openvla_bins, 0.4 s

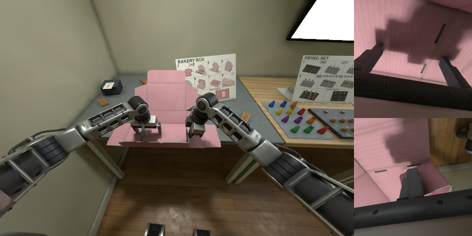R 63 84 568, -21 66 72, -1 74 -68, 0. L -151 73 631, 0 58 81, -100 -2 2, 110. Base. Camera 1299, 0 -72 -70

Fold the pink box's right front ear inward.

92 143 122 118 128 127 0 128 128 128 128 128 128 255 128 128 128
